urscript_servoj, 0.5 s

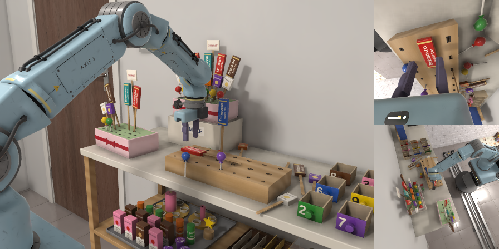R joints -4 53 1 68 -20 69 77, 704 50 104, 0 0 -100, 100 -2 0, 39. Torso joints 505. Base. Camera -96 -557 391, 76 60 -25, 62 -78 1
servoj([-0.0698, 0.9252, 0.0134, 1.1838, -0.3430, 1.2107, 1.3373])
rq_move(118)
set_torso([0.505])
set_base([0.000, 0.000, 0.0000])

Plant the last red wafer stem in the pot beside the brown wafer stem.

servoj([-0.0687, 0.9674, 0.0126, 1.2077, -0.3176, 1.1370, 1.3599])
set_base([0.000, 0.000, 0.0001])
